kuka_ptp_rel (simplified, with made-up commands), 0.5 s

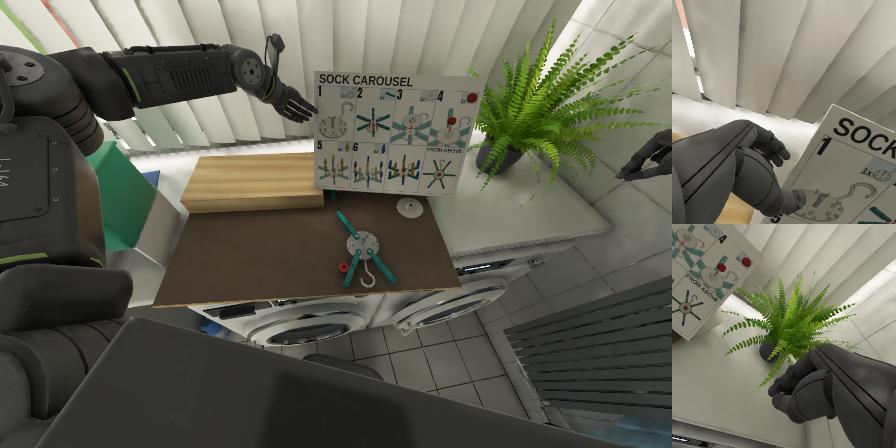R joints 97 81 -81 97 84 -64 13, 537 -433 297, 9 1 -100, 99 9 9, 0, tips 13 37 102, 21 42 106, 4 41 105, -9 34 51, -18 33 46. L joints 111 45 -120 77 110 -34 89, 686 207 266, 22 -81 -55, -74 -51 45, 36, tips 12 -15 104, 17 -63 105, 4 -63 105, -11 -64 102, -23 -66 92. Torso joints 804. Base. Head 13 54. Camera 125 15 574, 57 13 -81, 22 -98 0

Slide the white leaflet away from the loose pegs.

R: PTP_REL {A1 0.02, A2 0.05, A3 0.01, A4 0.09, A5 -0.01, A6 -0.02, A7 0.04}
L: PTP_REL {A1 -0.60, A2 -1.68, A3 -0.23, A4 -0.23, A5 -1.25, A6 0.98, A7 2.20}
